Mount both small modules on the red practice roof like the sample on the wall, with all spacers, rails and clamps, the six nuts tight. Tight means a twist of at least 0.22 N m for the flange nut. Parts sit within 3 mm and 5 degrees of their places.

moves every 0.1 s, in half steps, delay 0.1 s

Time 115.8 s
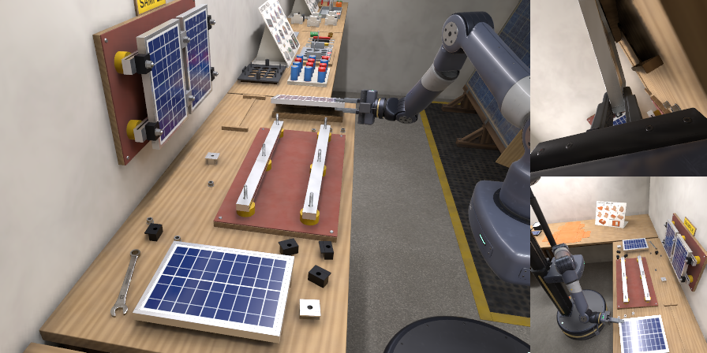C531 R562635589409508540496596472018e627560520

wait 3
R501496498
hold
hold
R503490497
R502480493
R499472486
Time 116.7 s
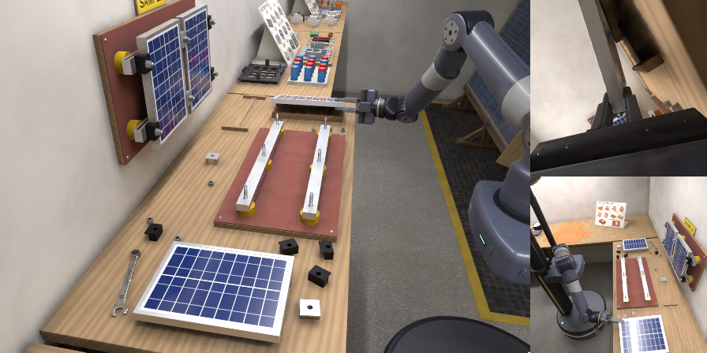C531 R563634588409509540497596471018e627558519

R494468477507500502500
R493468463512500505500
R492472449514500505500
R487474431515500503500
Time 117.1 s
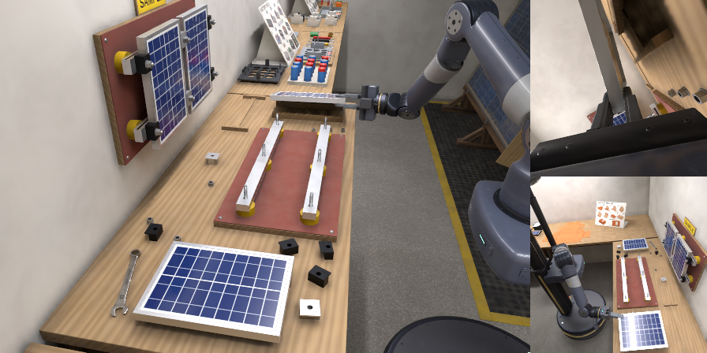C531 R561628579409508541497597476018e626551515

R482472418517500502500
R480476410517500502500
R481478406517500502500
R481482404515500503500
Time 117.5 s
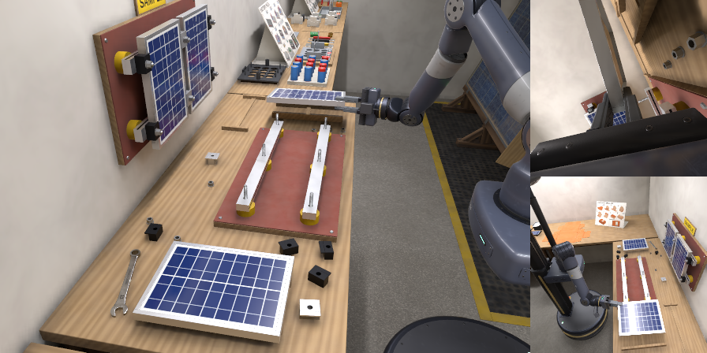C531 R557624562410505543498599485018e620542509

R480486402513500503500
R478492402511498503500
R478492402509498504500
R479494404509498502500
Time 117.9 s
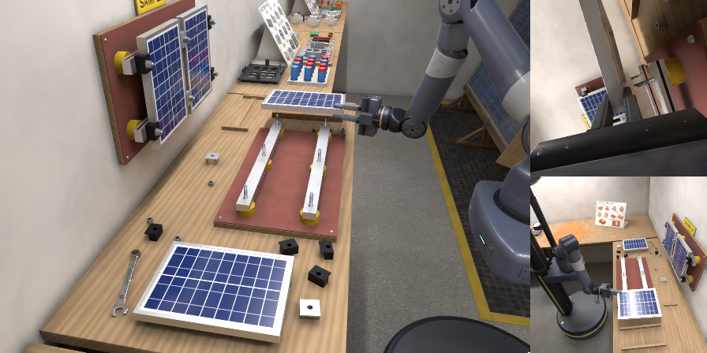C531 R553623541410502544498600491018e612538502

R478494402511498502500
R479492404511498503500
R481492406509500504500
R482494408509500502500
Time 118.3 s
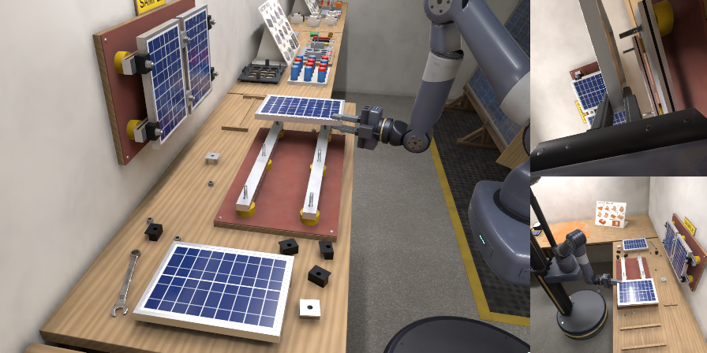C531 R549622520411501546499600496018e601537493

R481494414509498502500
R485494430509496504500
R489494447
R493494463507500502500
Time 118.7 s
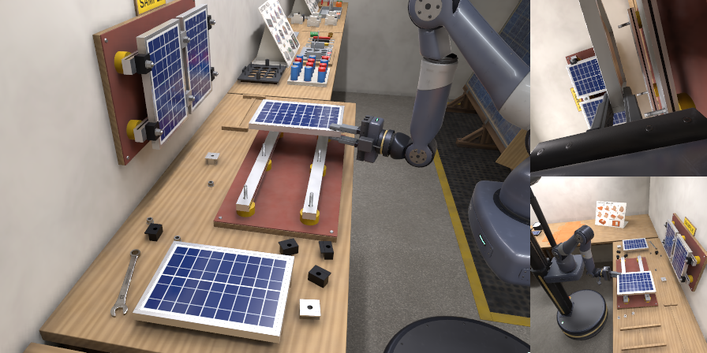C531 R545622505411500545499600500018e590538484

R496494476
R498496490505498505500
hold
R502494501505500505500
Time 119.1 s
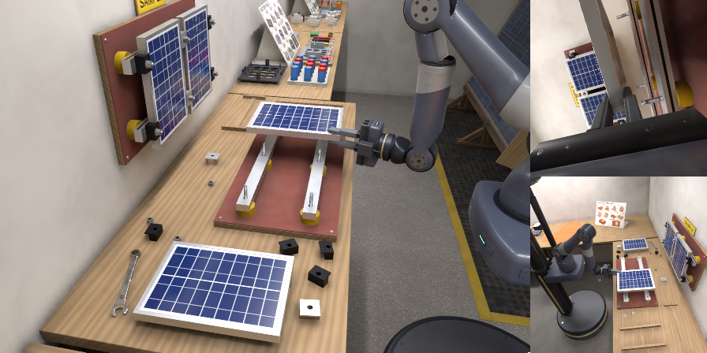C531 R544622502410499544500600501018e588539482

hold
hold
hold
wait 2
R500496502505500505500
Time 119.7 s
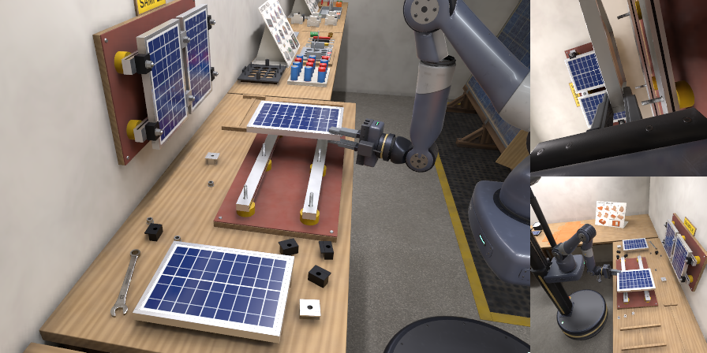C531 R544622502411499545500600501018e588539482

hold
hold
hold
R503502497
R505510495503500503500
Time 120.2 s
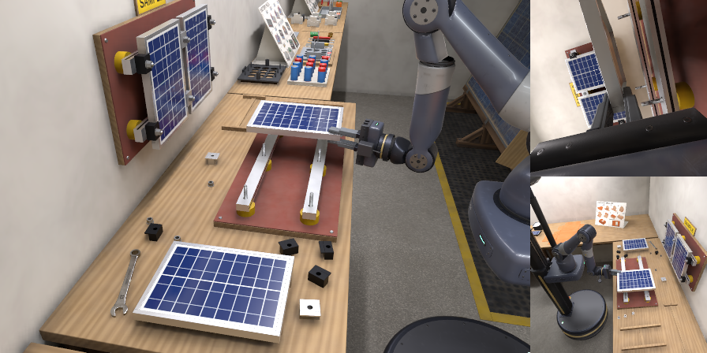C531 R544622502411498545499600502018e588540482

R502524493501500504500
R503534495
R501538498
R502532500502500501500
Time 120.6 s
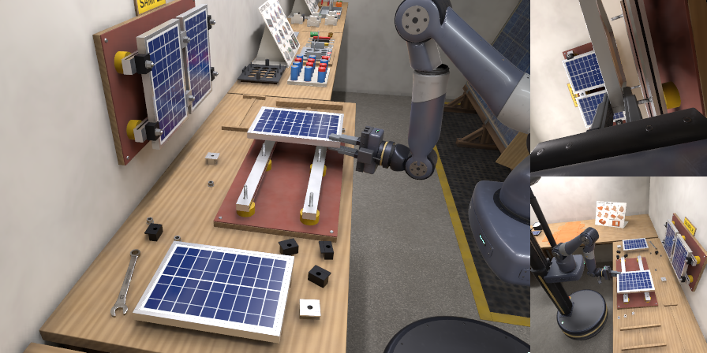C531 R545629501411499545499600501018e583548485

R502526500
R502520500
R502514500
R500508500
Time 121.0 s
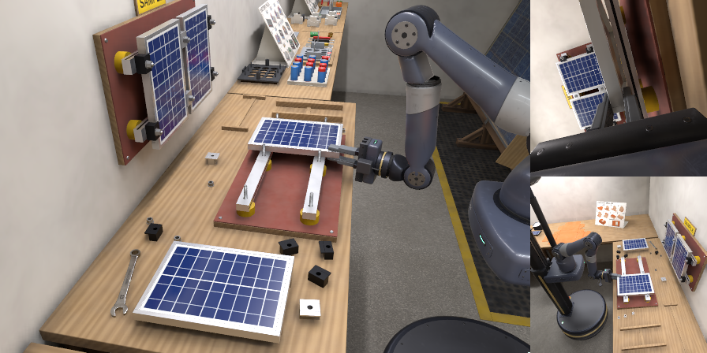C531 R545635501411500545500600500018e581554486

hold
hold
hold
R501498498503498503500
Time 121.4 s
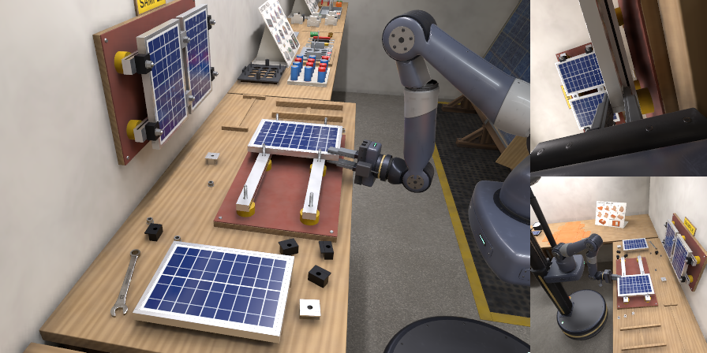C531 R545636501411499545499600500018e581555487

hold
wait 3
R502498500503500503500
hold
hold
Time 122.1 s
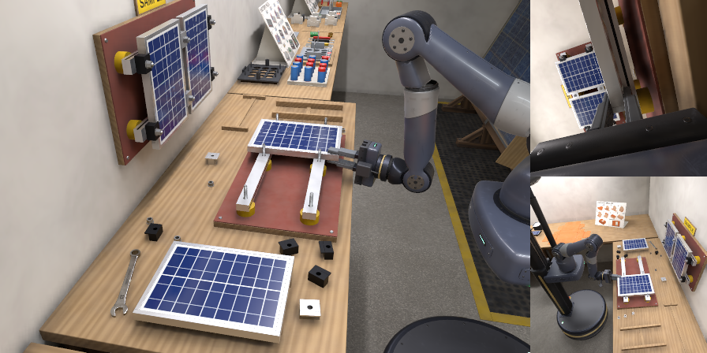C531 R545636501410499544499600501018e581555487

hold
R502498500500500500510
R502498500500500500509
hold
hold
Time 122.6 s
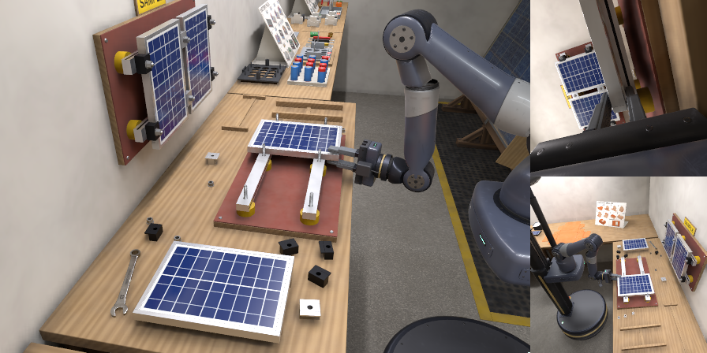C531 R545636501410499544499600500028e581555487

R505500497500500500500
R517500492
R531498484
R542496479
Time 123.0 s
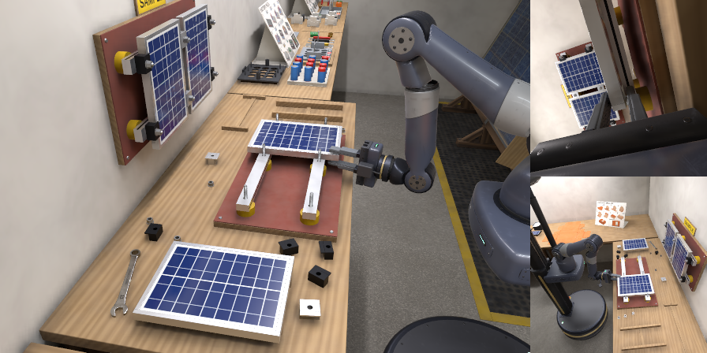C531 R547636499410499544499600500027e581556488

R540490480500498500500
R526474488
R511462495
R504460499
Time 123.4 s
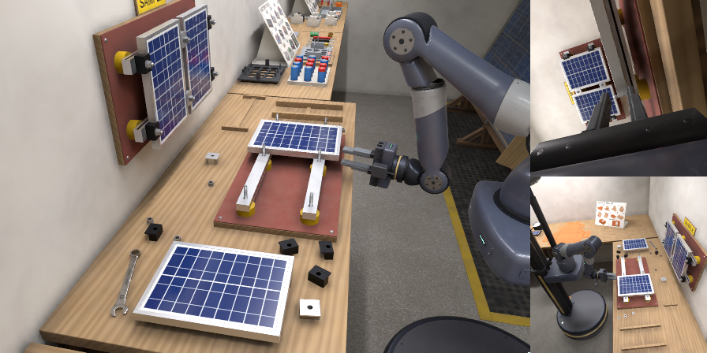C531 R554632496410500544500600500027e584553489

R502470500
R500484500
hold
hold
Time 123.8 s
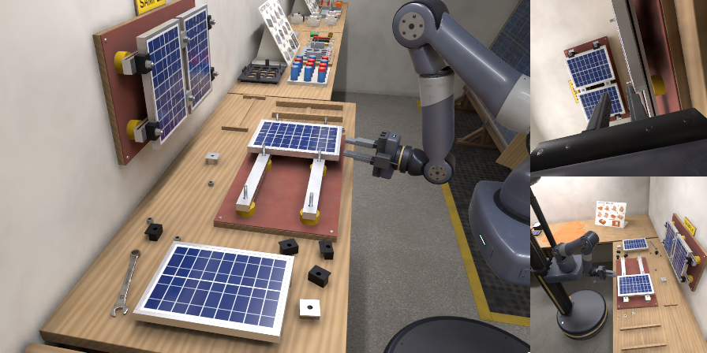C531 R554627496410500544500600500027e586548488

hold
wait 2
R502502500
hold
hold
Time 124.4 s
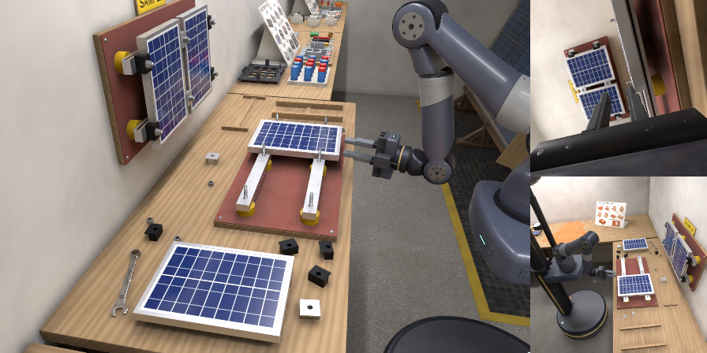C531 R554628496410499544499600500027e586548488

hold
R499498486500502500540
R495498470500502498540
R489498445500502498540
R486496425500502498540
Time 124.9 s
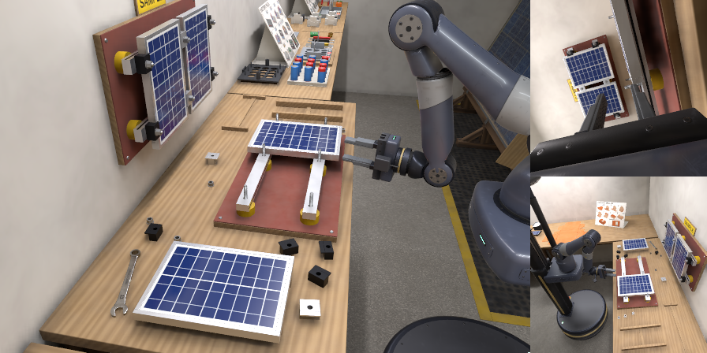C531 R553628490411500545500600500049e579549480

R483496403498504499540
R480494392498504499540
R478494382497504497540
R478494382497506497534
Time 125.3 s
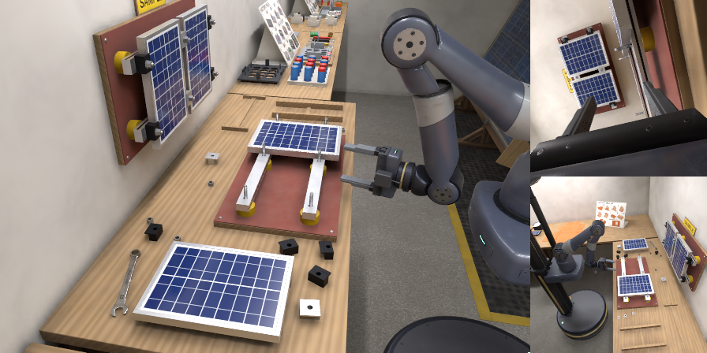C531 R548627467412503547503600498085e568547442

R479494380497506497500
R480494381497506497500
R478496382497506497500
R476496382497506497500
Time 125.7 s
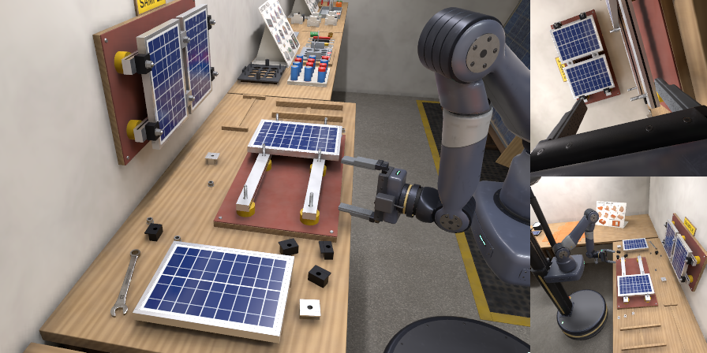C531 R543626441414506550505600496110e579539405

R474498385497504497500
R470500386499504496500
R466500387499506496500
R465502391497506495500
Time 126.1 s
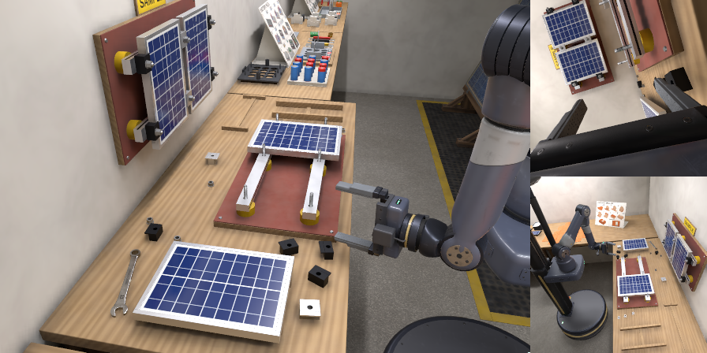C531 R536626415416509554507600495110e592537389

R461506388497504495500
R458508393497504495500
R454508394497506497500
R450510395497506497500
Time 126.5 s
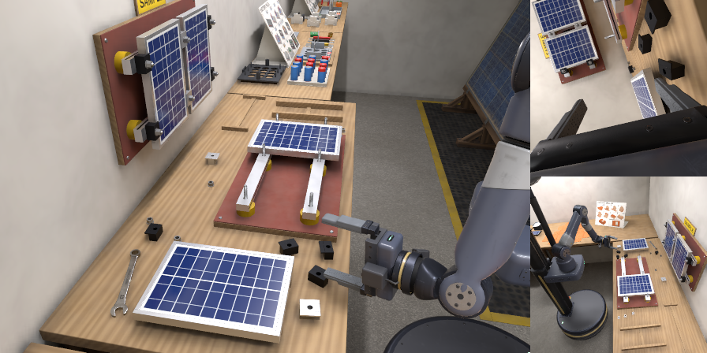C531 R526628391419513558511599492110e596542380

R448510395497506495500
R448510395495506495500
R455510408495504497500
R461508423497502497500
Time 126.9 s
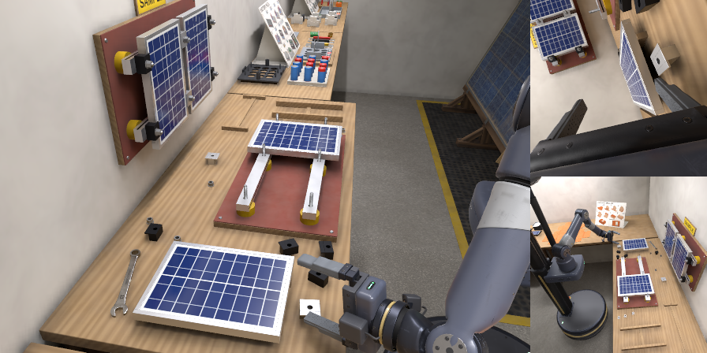C531 R515630368423518561514598489110e595553372

R470504445500502498500
R482502467
R492500485498500500500
hold
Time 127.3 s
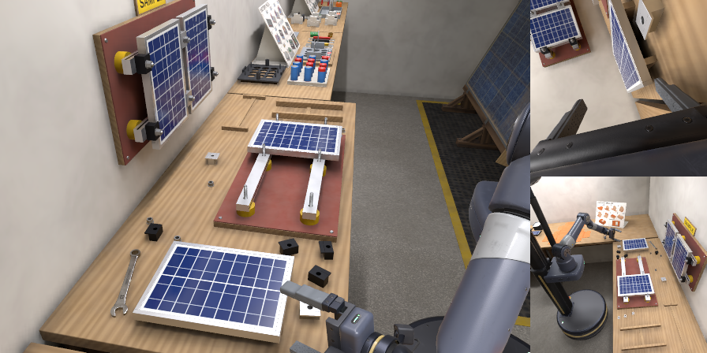C531 R510632359424519562515598488110e594561369

hold
hold
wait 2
R501498504
hold
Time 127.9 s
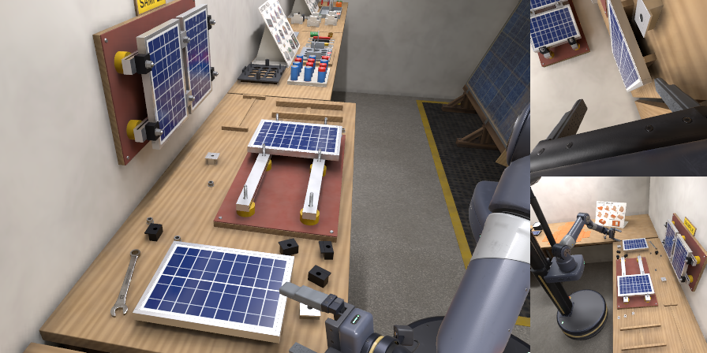C531 R510631359424519562515598488110e594560369

R501498504
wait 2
R497506505
R490512509
R481516515
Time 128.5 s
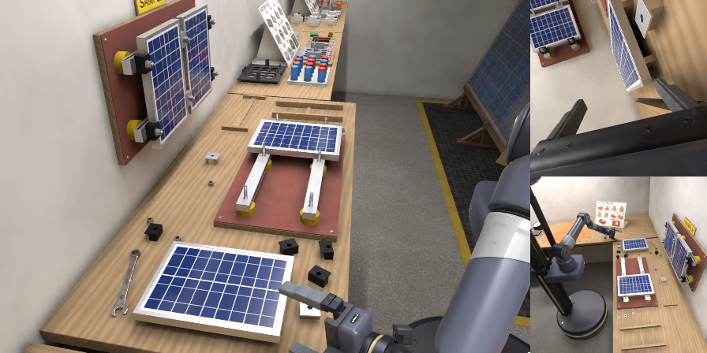C531 R510633360424519562515598488110e593562370

R474516521
R469512526
R470504528
R475500523
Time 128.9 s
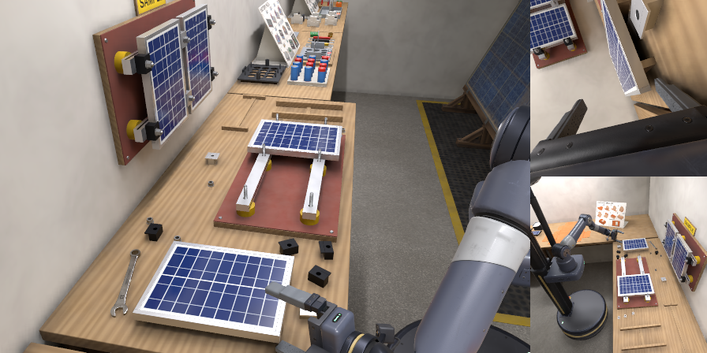C531 R503636365424519562515598488110e589564372

R481498517
R492498510
R499498504
hold
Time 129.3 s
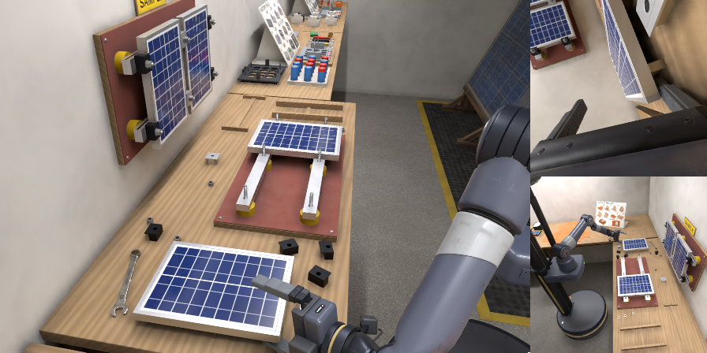C531 R500636368424519562515598488110e587564374

hold
R505498503497500505460
R507498502492500508460
R509496502490500511460
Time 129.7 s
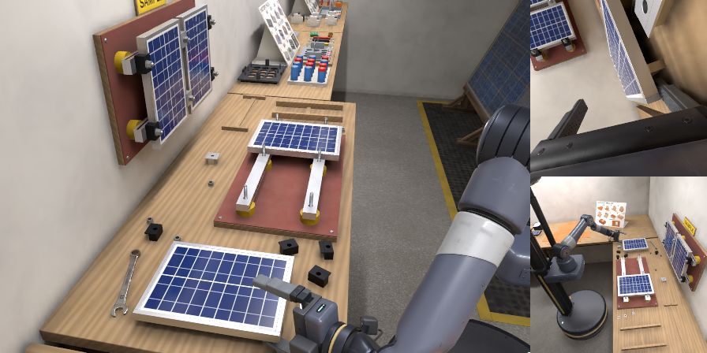C531 R500636368423519561512598485100e587564374

R509494502493500512460
R507494502492500510460
R507496502490502511460
R505496503490502511460
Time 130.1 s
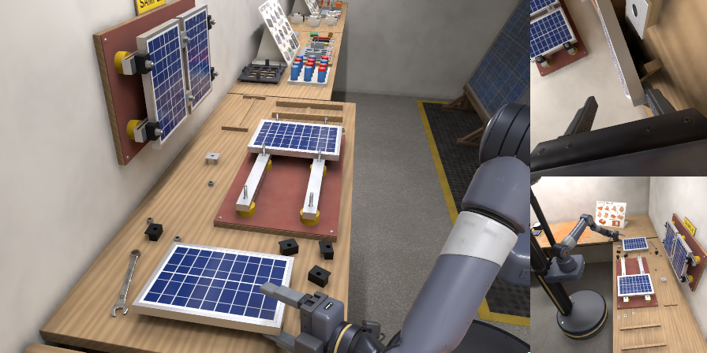C531 R502635368422516561503598479064e588564373

R504496501492502510460
R504496501492502508460
R502498501494500508460
R502498501495500505463
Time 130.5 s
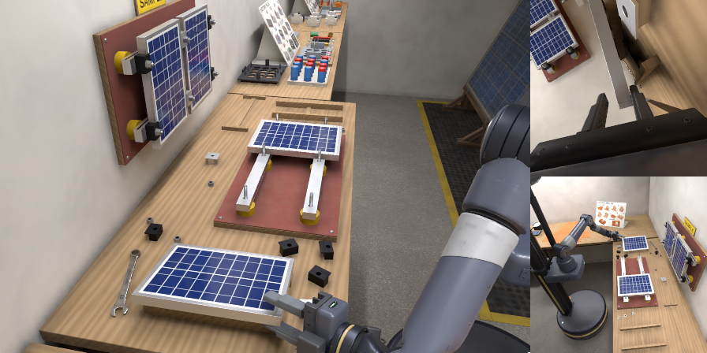C531 R502635368422514560497596474028e588564373

R503498503495502505500
hold
hold
R502498501500500500500
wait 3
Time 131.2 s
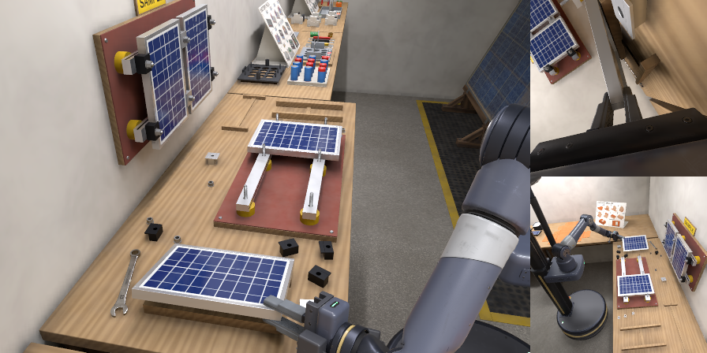C531 R502635368422513561495596472018e588564373

hold
hold
R504496499
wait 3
R502490501
R502482501502500500500
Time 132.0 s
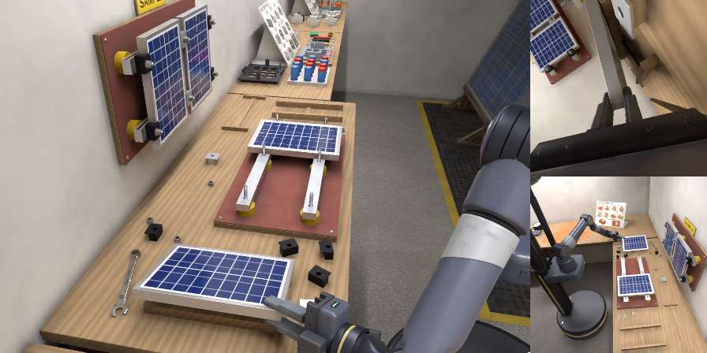C531 R502635368422514561495596472018e588563373

R502480501506500501500
R500480502513500501500
R501482504519500502500
R503484505522500505500
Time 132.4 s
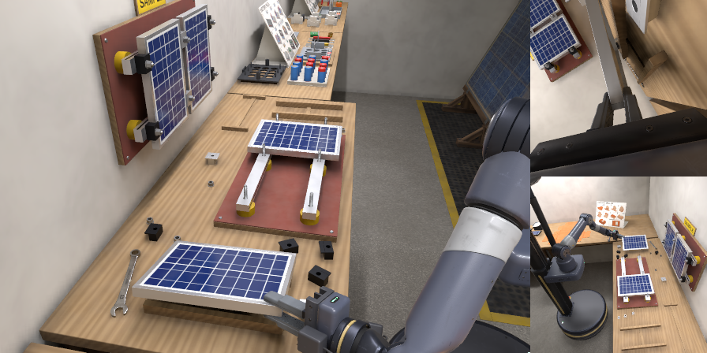C531 R502631368422511562498598479018e588562373

R507486511519500504500
R509484519515500503500
R515480536511502503500
R521480553510502506500
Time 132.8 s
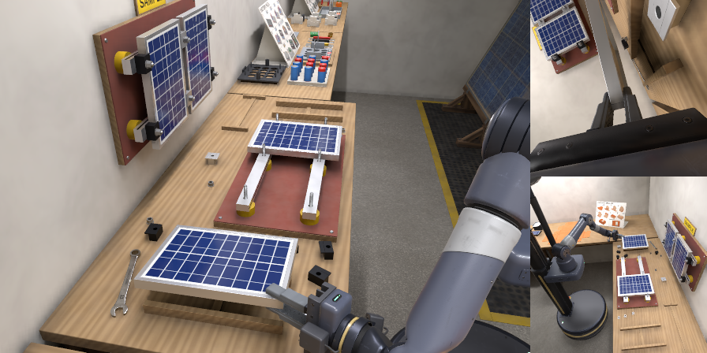C531 R504629372422507563498599487018e588560374

R527474568509502504500
R532470581509502504500
R535466586509502504500
R536466590511502502500
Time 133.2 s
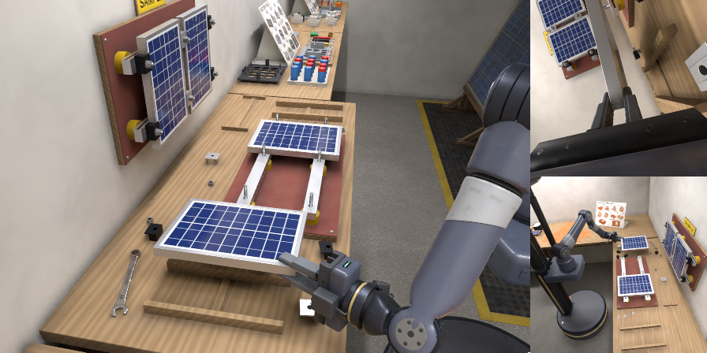C531 R511624389422504563498600491018e588549381

R536466590511502502500
R537466592511502503500
R539466592509502504500
R536466590509502504500
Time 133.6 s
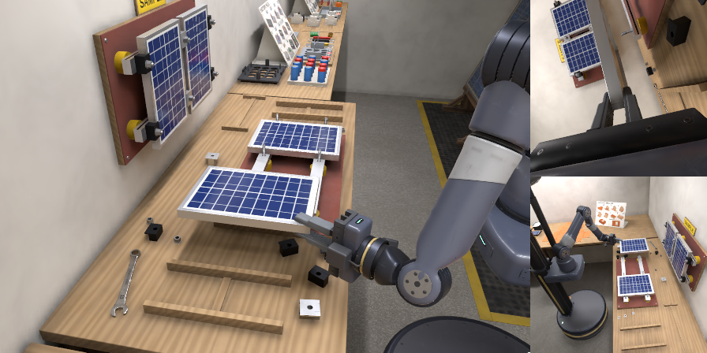C531 R518618408422502563499600496018e589538390

R537470592509502504500
R537478592509502504500
R539488595509504502500
R539500593509504502500
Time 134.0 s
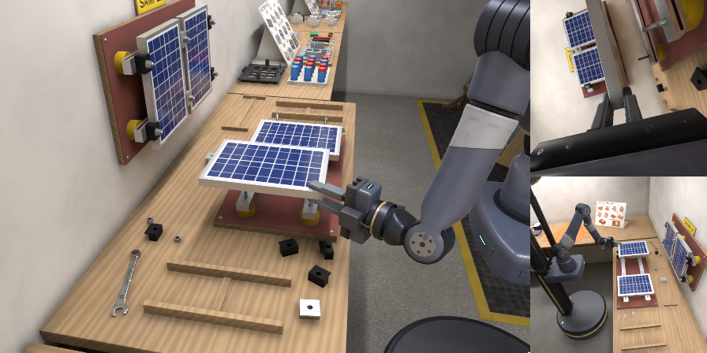C531 R526614428423499563499600500018e588532400

R536516588
R531526579
R526526566
R522520550
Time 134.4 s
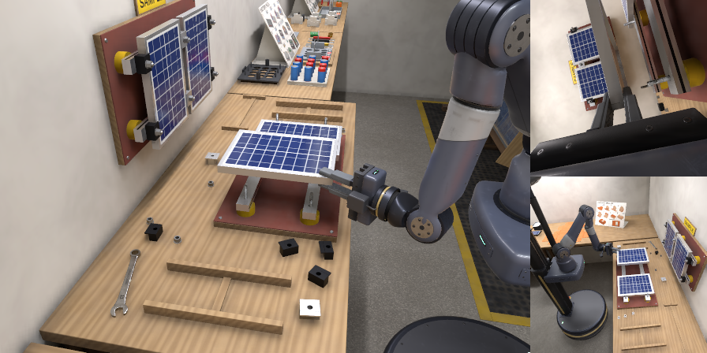C531 R533619445423499564499600501018e581535408

R514512534
R509506520
R504502509
R503496503505500505500
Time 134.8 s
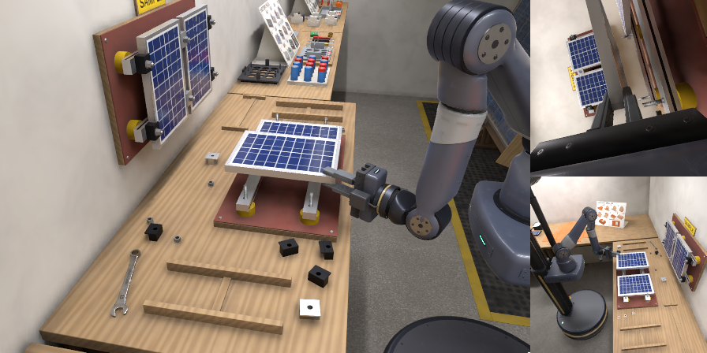C531 R535622450423499564500600501018e578538411

R502494501
hold
hold
R502502501
R502512501503498503500
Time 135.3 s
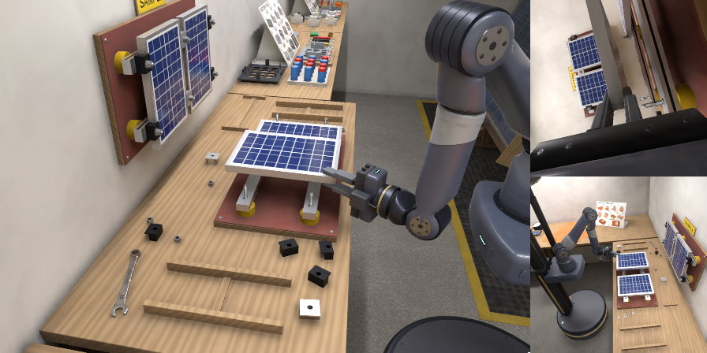C531 R535622450423499564499600501018e577539411

R502526500
R502536500
R500538500
R500532502505498503500
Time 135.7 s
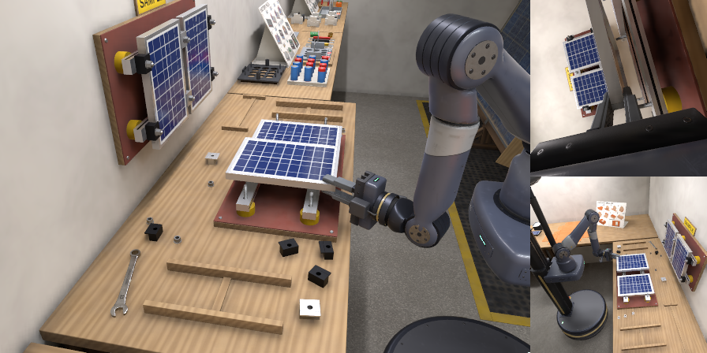C531 R535630450423499563499600501018e573547409

R502524501
R502518501
R502514501
R502508501
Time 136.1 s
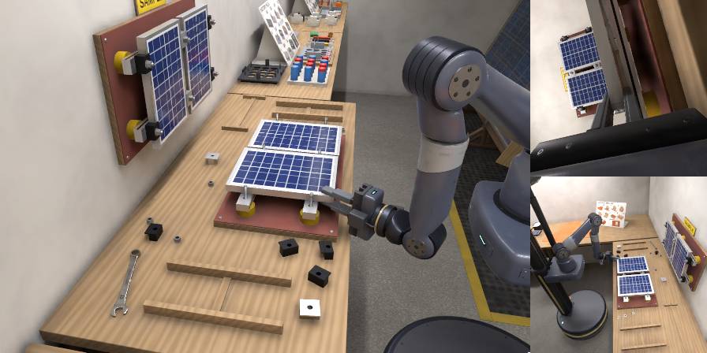C531 R535635450422499563500600501018e570553409

R502502501
hold
hold
R502498501503500503500
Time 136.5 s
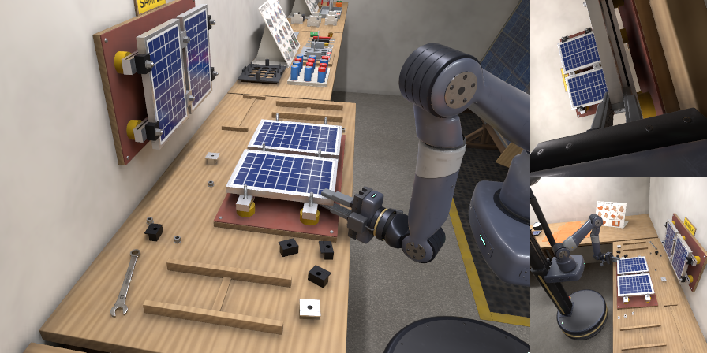C531 R535636450422498563498600501018e569554409

hold
hold
hold
R502498501503500503500
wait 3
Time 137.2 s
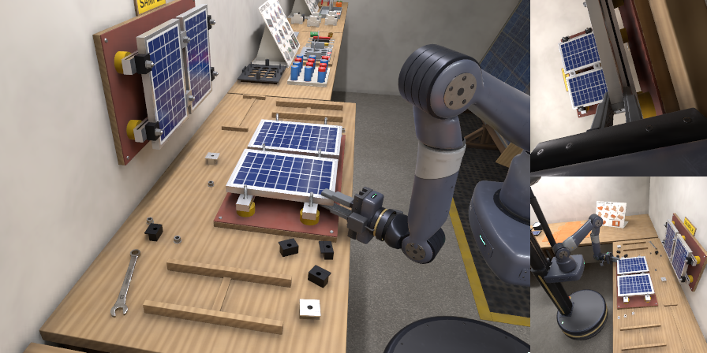C531 R535636450422497563498600501018e569554409

R502498501500500500510
R502498501500500500509
hold
hold
R504500499500500500500
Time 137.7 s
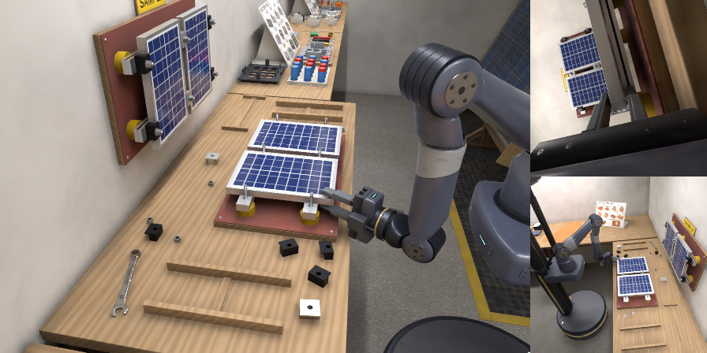C531 R535636450422498563498600501027e569554409

R513500493500500498500
R522500482500500498500
R535498473
R539494472
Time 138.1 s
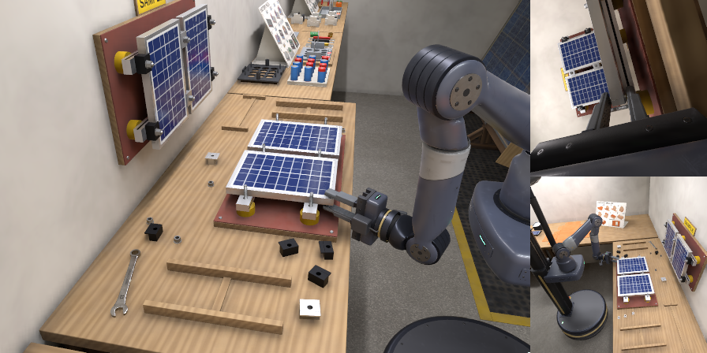C531 R538636447422499563499600501027e572554403

R527478483
R511462493
R504460499
R502468501
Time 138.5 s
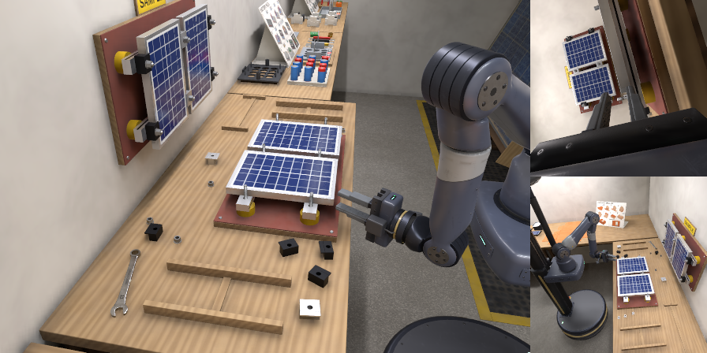C531 R543630443422499563499600501027e576547400

R500482502
hold
R500498502
hold
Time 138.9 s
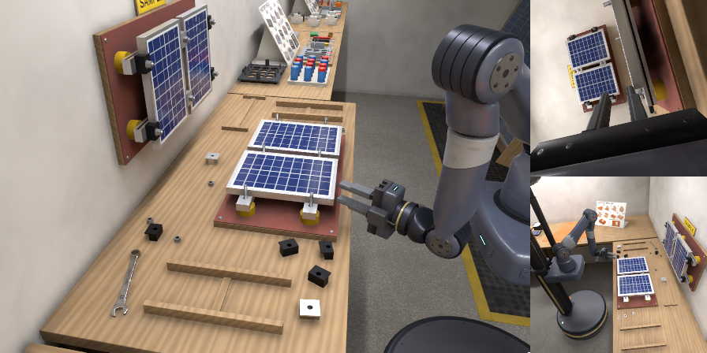C531 R543628443422499563499600501027e578545400

R502498500498500500523
R502498493493496498500
R505498486487490497500
R508498475476482493500
R510498463463474490500
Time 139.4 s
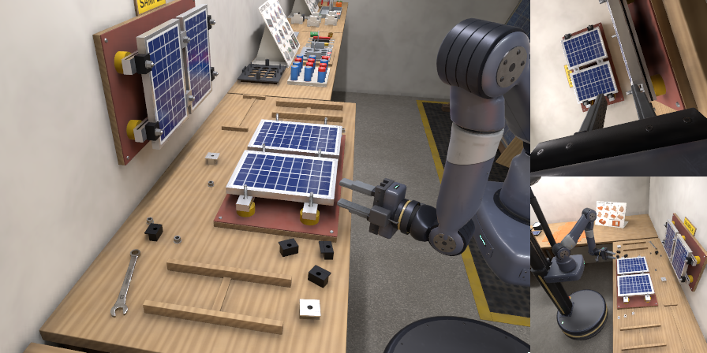C531 R543628441419505558501600494050e581540401

R514496447447468486500
R519496434434466481500
R524496422426468477500
R527496417423470471500
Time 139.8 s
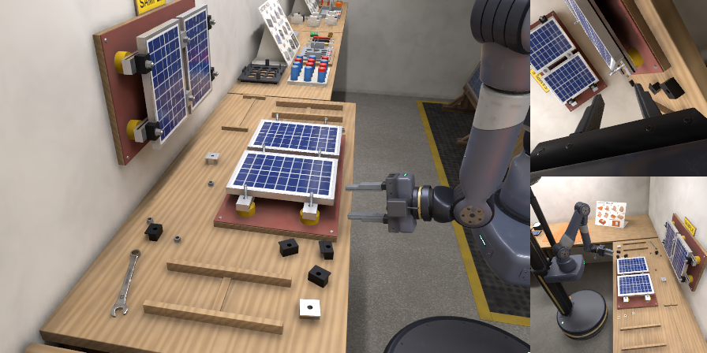C531 R547627427411534529518587454050e597520409

R531496414430472465500
R532494412442472463500
R534494412455472459500
R535494415469474456500
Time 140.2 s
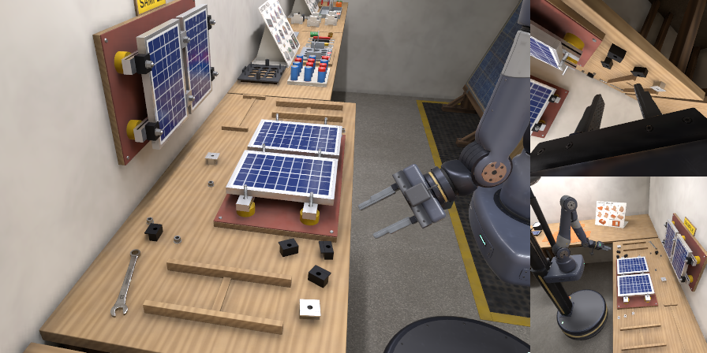C531 R554626406424563484552544427050e615506422

R537494421490476457500
R536494426505476460500
R535494424511478462500
R535494424515482461500
